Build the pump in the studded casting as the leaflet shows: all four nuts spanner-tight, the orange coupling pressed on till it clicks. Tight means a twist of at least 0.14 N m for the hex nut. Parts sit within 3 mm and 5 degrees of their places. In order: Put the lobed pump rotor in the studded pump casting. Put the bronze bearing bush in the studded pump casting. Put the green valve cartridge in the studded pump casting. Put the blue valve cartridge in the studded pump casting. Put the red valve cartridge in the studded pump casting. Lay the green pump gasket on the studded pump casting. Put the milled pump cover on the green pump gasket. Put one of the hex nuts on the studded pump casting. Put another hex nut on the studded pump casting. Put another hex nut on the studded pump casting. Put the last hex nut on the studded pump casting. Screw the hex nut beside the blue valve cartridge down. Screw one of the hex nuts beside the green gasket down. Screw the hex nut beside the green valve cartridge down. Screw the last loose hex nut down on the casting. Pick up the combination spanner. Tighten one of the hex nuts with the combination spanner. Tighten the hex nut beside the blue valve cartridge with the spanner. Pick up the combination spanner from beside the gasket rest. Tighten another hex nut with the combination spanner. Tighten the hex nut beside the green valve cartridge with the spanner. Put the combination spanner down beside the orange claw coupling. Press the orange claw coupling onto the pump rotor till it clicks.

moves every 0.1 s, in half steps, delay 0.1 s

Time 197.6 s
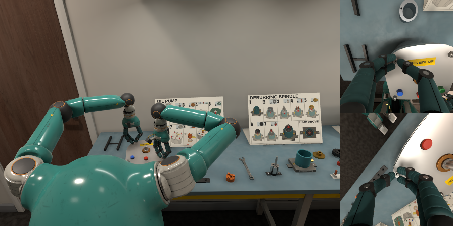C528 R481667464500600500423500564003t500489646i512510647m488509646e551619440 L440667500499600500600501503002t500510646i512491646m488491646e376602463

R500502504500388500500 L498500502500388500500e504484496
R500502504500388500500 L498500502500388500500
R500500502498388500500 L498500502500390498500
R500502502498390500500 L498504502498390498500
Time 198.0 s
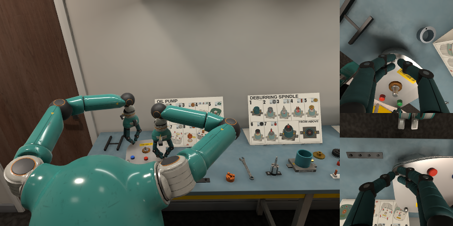C528 R481666464500600500401500486003t500489646i512510647m488509646e551620440 L440666500499600501564500577002t500510646i512491646m488491646e377599463

R498502502500390500500 L496502502498390500500
R498500502500398500500 L498500500500398500500
R498500502500436500500 L500500500500436500500e504484496
Re500496500 L500500500500476500500
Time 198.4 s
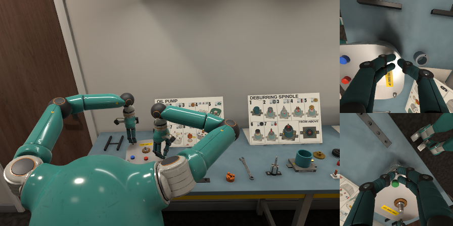C528 R481667465500600500442500419003t500489646i512510647m488509646e550622440 L440667501500600500489500599002t500510646i512491646m488491646e377597462

R500500500500496500500
Li500499501
hold
hold
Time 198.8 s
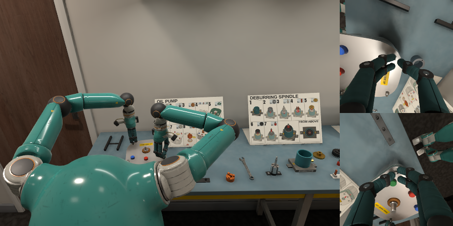C528 R481667465500600500451500413003t500489646i512510647m488509646e550621440 L439667500500600500478500598003t500510646i512490646m488491646e377595461

hold
R504506502 L496506498
R506514506 L494514496i500501500
R504516504 L496516496
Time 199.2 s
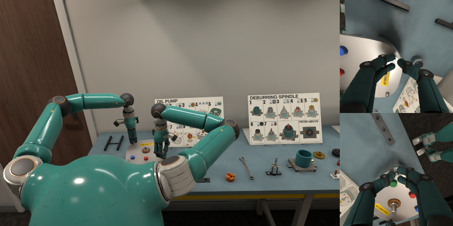C528 R481667465500600500451500413003t500489646i512510647m488509646e550622440 L439667500500600501478499598003t500510646i512490646m488491646e377595462

R500512502500506500500 L496518498500508502500
R500508500500542500500 L498518502500546502500
R502508500500580500500 L498516502500588500500i500497502
R502506498500598500500 L500516502500608500500i500495503
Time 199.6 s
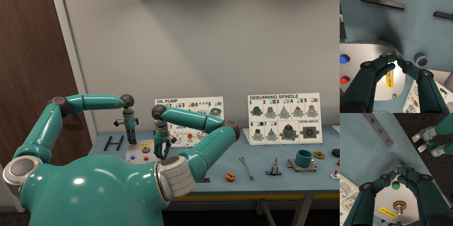C528 R482669465500600500433500426002t500490645i512510646m488509646e551623440 L439668499500600501502499600001t500510646i512494644m488491646e377596462

R502506498498602500500t500499500 L500516502500614502500
R502506498498602500500 L500514502500614502500i500493505
R502506498500602500500e504494498 L500514502500612500500i500493505
R500506498500602500500 L500514502500612500500i500492505
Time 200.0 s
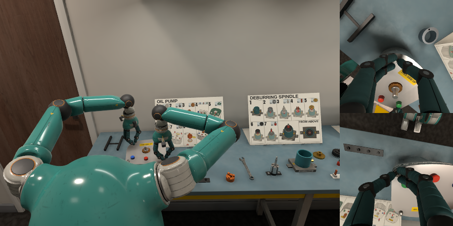C528 R482669465500600500400500492003t500489645i512509646m488510646e551623439 L440668499500600501576500565001t500510646i512494644m488491646e376600463

R500506498500602500500i500501501 L498516500500614500500i500492505
R502506500500602500500m500499501 L498516502500614500500i500491505
R502506500498602500500t500503499i500499500m500499500 L498516502500614502500e498514502
R502506500498602500500t500506498i500498499m500496499 L498516502500614502500i500490506e498512502
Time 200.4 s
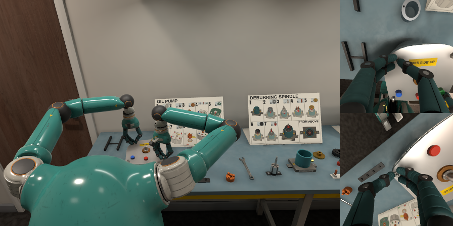C528 R481669464500600500422499562004t500488646i512508646m488510646e551622439 L440668498500600501599500487001t500510646i512494645m488491646e375603463

R500504500500596500500 L500516500498614500500i500489506e496514502
R500498500500560500500i500498499 L498510500498612500500i500497501
R500492502500522500500t500504499i500498499m500497499 L498512498498614500500i500502499
R500486502t500501500i500499500m500499500 L498512498498614500500i500503498
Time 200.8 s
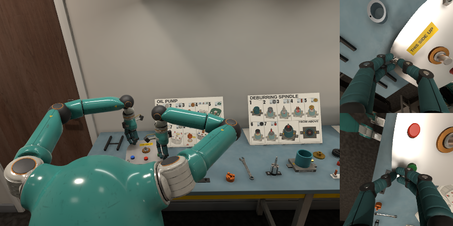C528 R481669464500600500466500594000t500492644i512506645m488508646e551621439 L439669499500600501556501417005t500511646i512486649m488491646e374604464

R500486502i500500501 L498510500500614500500i500504498
Rt500495502i500504502m500503502 L496510500500612502500
Rt500496501m500503501 L496508502500612502500
L496508502498614502500i500501500
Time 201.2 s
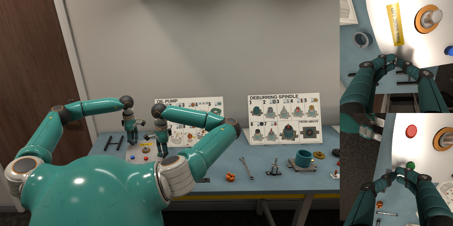C528 R481667464500600500466500594000t500491645i512507646m488508646e551620439 L439669498500600501474501403002t500510645i512490647m488491646e373607464

L496506502498606500500t500502501i500501500m500500501
L498500502500566500500i500501500
R500500500 L498492500500516500500
L500488500500466500500m500499500e500484498
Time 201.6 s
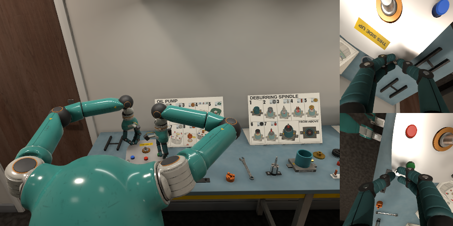C528 R481667464500600500466500594003t500489645i512509647m488510647e551620439 L438669499500600500424500435003t500511646i512490647m488491647e373609464

L502488500500428500500
L502494498500410500500
L502500498500408500500t500499500
L502500500500406500500
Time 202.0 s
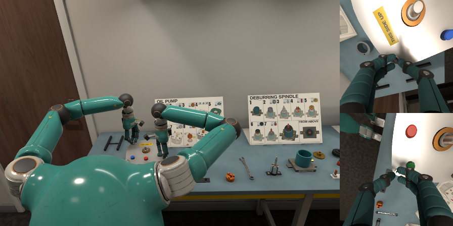C528 R482666464500600500466500594003t500489645i512509647m488510647e551620439 L439667498500600500468500405003t500511646i512491647m488490647e373606464

L502500500500414500500
L502502500500446500500
hold
hold
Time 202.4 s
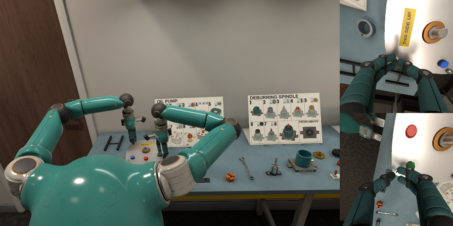C528 R482666464500600500466500594003t500489645i512509647m488510647e551620439 L439667498499600501518501402002t500510646i512491647m488490647e373605464

hold
R500482500
R500466500
R500472500
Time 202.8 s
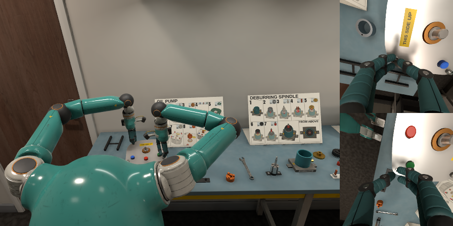C528 R481664464500600500466500594003t500489645i512509647m488510647e551619439 L439667498499600501517501402002t500510646i512491647m488490647e373605464

R500492500
hold
hold
hold
Rt500491504i500509503m500509503
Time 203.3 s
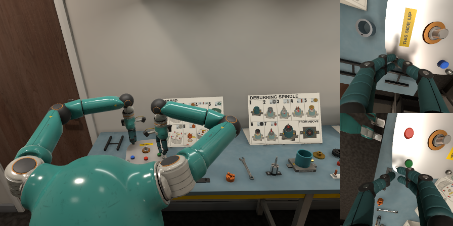C528 R482661464500600500466500594003t500489645i512509647m488510647e551617440 L439667498499600501517501402002t500510646i512491647m488490647e373605464

Rt500474506i500530506m500530506
Rt500448504i500546504m500545504
Rt500446498i500547499m500548499
Rt500462495i500540494m500540494
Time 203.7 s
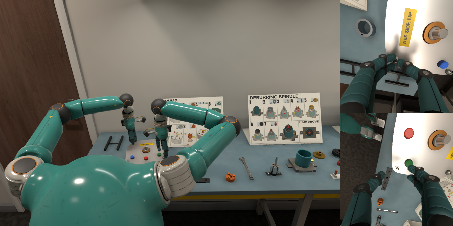C528 R481662464500600500466500594070t500455652i512542653m488542653e551617440 L439667498499600501517501402002t500510646i512491647m488490647e373605464

Rt500479493
Rt500491496
Rt500495498
hold
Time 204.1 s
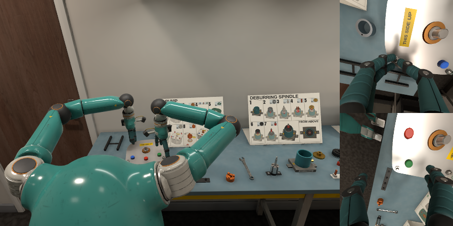C528 R481662464500600500466500594126t500425645i512573647m488573647e551617440 L439667498499600501517501402002t500510646i512491647m488490647e373605464

R516502503t500512501i500493500m500492500 L484496497
R546504507t500514501i500489500m500488500 L460490492
R576504509500506500500t500512500i500489500m500489500 L435486486500492500500
R598506510500514500500t500508499i500490499m500490499 L415482483498480500500e417478479
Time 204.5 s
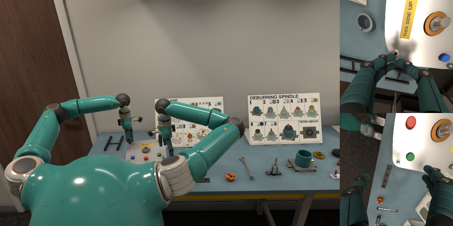C528 R488662465500600500467500594112t500436646i512565647m488564647e554617437 L433665497499600501518501402002t500510646i512491647m488490647e369604463

R607508512500526500500t500506499i500490499m500489499 L405478480498468500500
R609508515500542500500t500506500i500490500m500489500 L403476480500460500500
R607508514500552500500t500506500i500488500m500488500 L403480480500456500500
R609506515500556498500t500507500i500488497m500487495 L403478482498454500500
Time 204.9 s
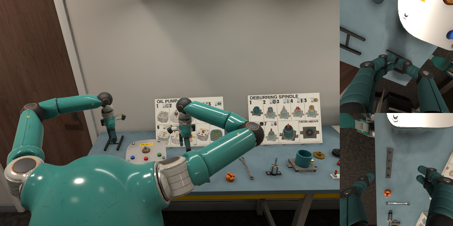C528 R511664468499600500491500600092t500443646i512553647m488552646e566614421 L413661493500600501542501409002t500510646i512491647m488490647e350600457

R609508513500558498500t500507500i500489494m500488492e523476443 L403478480498456500500
R609508513500558498500t500508500i500487487m500487485e519476447 L403478480498456500500
R609506513500556500500t500508497i500488486m500488488e515484455 L403478480500456502500
R609506515500556500500t500509494i500489490m500489492e510486465 L403476480500456502500
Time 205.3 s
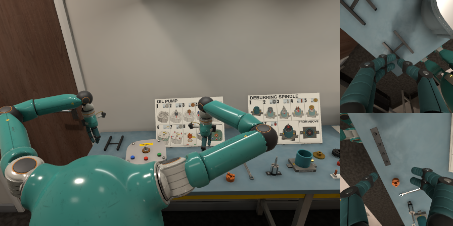C528 R535665471500600500534501594067t500452646i512536638m488534636e572610408 L391656488500600501570500429002t500510646i512491647m488490647e332597447

R609510513500556498500t500509490i500490495m500490497 L403480480498456500500
R607508512500556498500t500511488i500490499m500494500 L405480482498456500500
R607510512500556498500t500511489i500495500m500495500 L413482483500462500500
R609508515502556498500t500509493i500495500m500495500 L425482485500472500500
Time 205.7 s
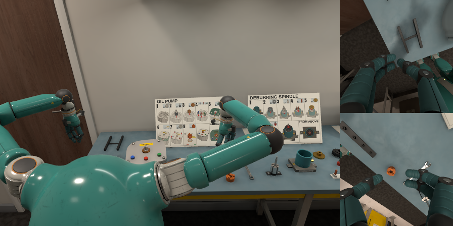C528 R559667475499600499570501571042t500465634i512524631m488524631e573608402 L370651484500600500590500456002t500510646i512491647m488490647e319595433

R605516512500556498500t500507497i500497500 L441486488498482502500
R601528512500556498500t500506500 L456490491
R585552511500556498500t500505500m500499500 L472494496
R560580508500554498500t500504500 L484496497
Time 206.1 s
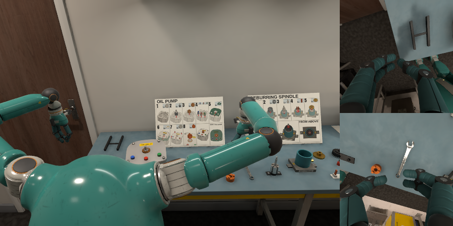C528 R582672478499600499594501535029t500474630i512521631m488520631e573611403 L358649481500600500594500466002t500510646i512491647m488490647e313595424

R532592506500546498500t500506498i500497499m500497499
R514588503502534498500t500501500i500499500m500499500 L498498500
R502574500502518498500t500504498i500496498m500496498e500520506
R498558500500506498500t500500501i500501500m500502500
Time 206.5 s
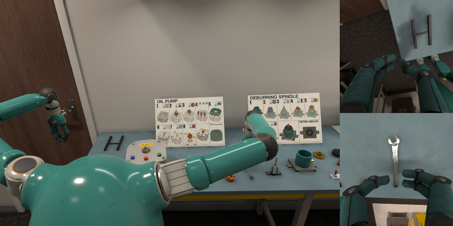C528 R588691478499600500600501505023t500478629i512519630m488518630e573619407 L357648481499600500594500466002t500510646i512491647m488490647e312595422

R498536500
R500522500
R500510500m500501501
hold
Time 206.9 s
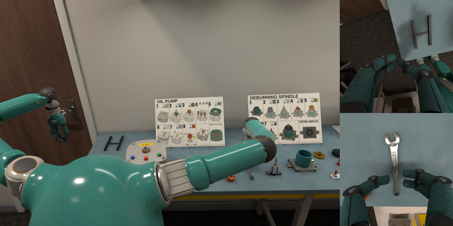C528 R588698479500600499600500504024t500479629i512519630m488520630e572621408 L357648481499600500594500466002t500510646i512491647m488490647e312595423

hold
hold
R498518506
R495534510502500500500
R496536508
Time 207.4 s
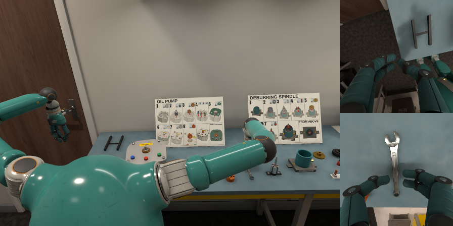C528 R588699479500600500600500504024t500479629i512520630m488520631e572622408 L357648481499600500594500466002t500510646i512491647m488490647e312595423

R498524504
R498518500
R500514500
hold
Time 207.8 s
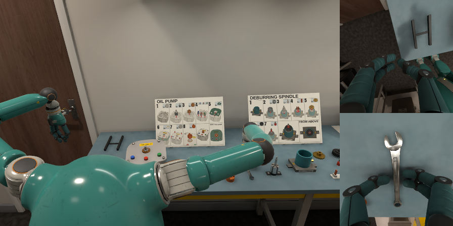C528 R587706480500600500600500504024t500479629i512520630m488520631e572626410 L357648481499600500594500466002t500510646i512491647m488490647e312595423

hold
hold
Rt500505500i500496500m500495500
hold
Rt500505500i500495500m500495500
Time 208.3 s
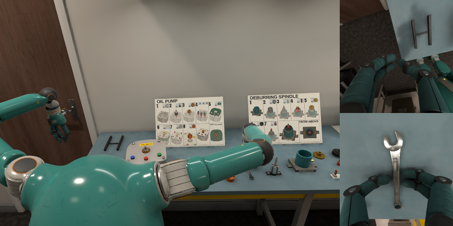C528 R587706480500600500600500504020t500481629i512518630m488518631e572626410 L357648481499600500594500466002t500510646i512491647m488490647e312595423

Rt500503500i500495500m500495500
Rt500503500i500496500m500495500
Rt500503500i500495500m500495500
Rt500503500i500495500m500495500
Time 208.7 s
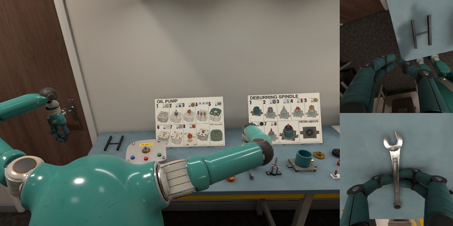C528 R587706480500600500600500504011t500485630i512513630m488512631e572626410 L357648481499600500594500466002t500510646i512491647m488490647e312595423

Rt500499499i500501500m500499499
R498502500t500501498i500499499m500498498
Rt500503498m500498498
Ri500498499
hold
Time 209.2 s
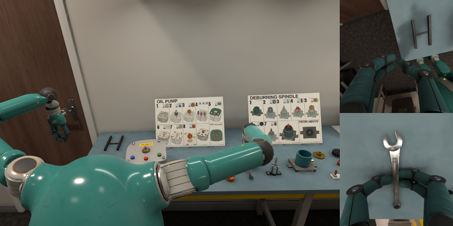C528 R587706480500600500600500504009t500486629i512512630m488511630e572626410 L357648481499600500594500466002t500510646i512491647m488490647e312595423

R500498500i500497499m500497499
R500494500
R500490500
R500486500
R500486500t500504498i500497499m500496499 L500500500
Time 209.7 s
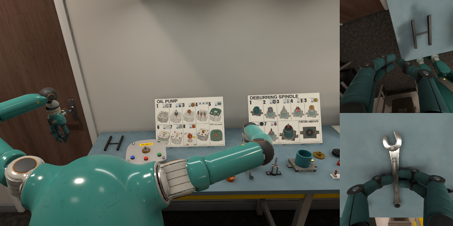C528 R587705480500600500600500504008t500486629i512511630m488511630e572626410 L357648481499600500594500466002t500510646i512491647m488490647e312595423

R500492500t500505498
Rt500506497m500496498
Ri500496498m500495497
hold
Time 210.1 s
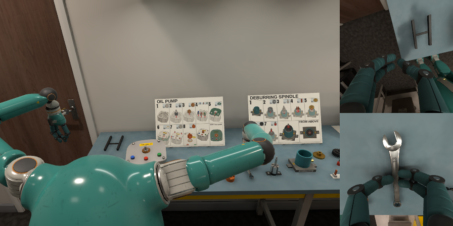C528 R587704480500600500600500504008t500486630i512511630m488511631e572625409 L357648481499600500594500466002t500510646i512491647m488490647e312595423

R500498500t500507496i500494498m500493497
R500496500t500508495i500494497m500493496
R500494500
R500494500t500509495i500493497m500492496
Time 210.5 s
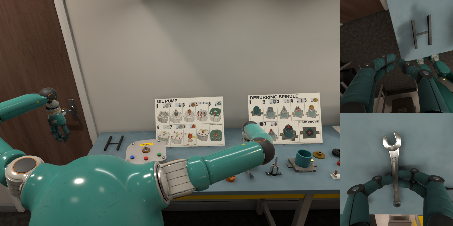C528 R587703480500600500600500504007t500486630i512511631m488510631e572625409 L357648481499600500594500466002t500510646i512491647m488490647e312595423

R500492500
R500492500
R500494500
hold
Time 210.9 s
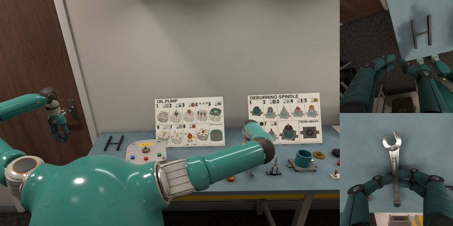C528 R587702480500600500600500504007t500486630i512511631m488510631e572624409 L357648481499600500594500466002t500510646i512491647m488490647e312595423

hold
hold
R500470500
R500436500
R498410500
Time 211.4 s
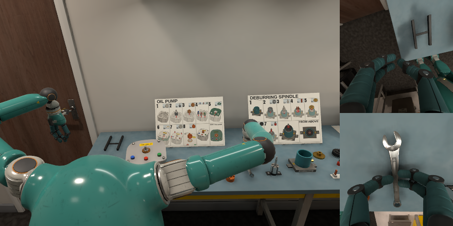C528 R587699480500600500600500504007t500486630i512511631m488510631e572623409 L357648481499600500594500466002t500510646i512491647m488490647e312595423

R496402502500496500500
R488410505498476500500
R475424509498454500500
R459440514500446500500
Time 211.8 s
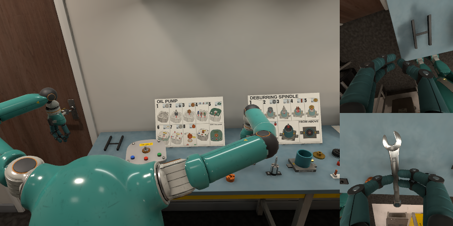C528 R586679480500600500599500512007t500486630i512511631m488510631e573615407 L357648481499600500594501466002t500510646i512491647m488490647e312595423

R447454521500444502500
R436470524500444502500e491490521
R430482528500444500500
R428490528500444500500
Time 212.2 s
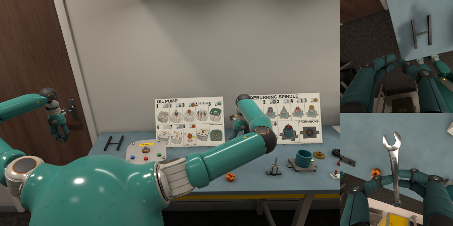C528 R575669484500600501586500552007t500486630i512511631m488510631e571612409 L357648481499600500594501466002t500510646i512491647m488490647e312595423

R428496526498444500500
R428496528500444500500
R426496528500444502500
R426494528500446502500
